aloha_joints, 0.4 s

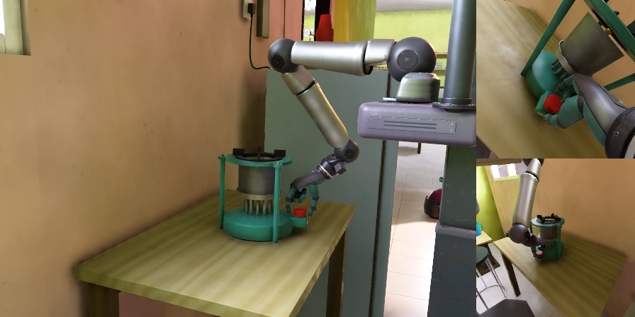R joints 1 87 -25 120 -37 -79 6, 363 -58 72, 10 4 -99, 90 43 11, 33, tips 15 14 124, 15 80 125, 6 44 74, -10 40 65, -22 40 58. Torso joints 891. Base. Camera -120 1161 470, 50 -85 -18, -86 -51 2
[0.016, 1.521, -0.431, 2.101, -0.644, -1.382, 0.112, 0.34, 0.015, 0.014, 0.124, 0.015, 0.080, 0.125, 0.006, 0.044, 0.074, -0.010, 0.040, 0.065, -0.022, 0.040, 0.058, 0.891, 0.000, 0.000, 0.000]

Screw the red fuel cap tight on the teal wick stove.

[-0.137, 1.609, -0.656, 1.987, -0.969, -1.535, -0.275, 0.34, 0.014, 0.013, 0.124, 0.015, 0.080, 0.125, 0.006, 0.044, 0.073, -0.010, 0.040, 0.066, -0.021, 0.039, 0.060, 0.890, 0.000, 0.000, 0.000]
